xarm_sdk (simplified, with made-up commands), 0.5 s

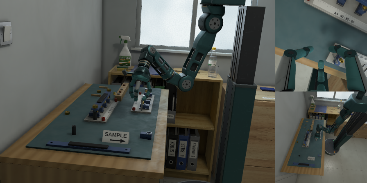R 426 186 965, 12 8 -99, -11 -99 -9, 50, tips 0 -34 153, 29 16 153, -28 16 152. Base. Camera 275 1634 1409, 10 -96 -27, -99 -12 5
arm.set_servo_cartesian([426.1, 185.6, 965.2, -174.6, -6.4, -7.2])
arm.set_gripper_position(285)
arm.move_thumb(0.0, -33.5, 152.6)
arm.move_index(28.5, 16.5, 152.5)
arm.move_middle(-28.3, 16.3, 152.3)
base.move(0.0, 0.0, 0.0)

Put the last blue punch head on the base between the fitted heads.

arm.set_servo_cartesian([410.0, 303.5, 952.0, -178.2, -11.6, 34.3])
arm.set_gripper_position(287)
arm.move_thumb(0.0, -32.8, 152.7)
arm.move_index(28.4, 16.2, 152.3)
arm.move_middle(-28.5, 16.3, 152.2)
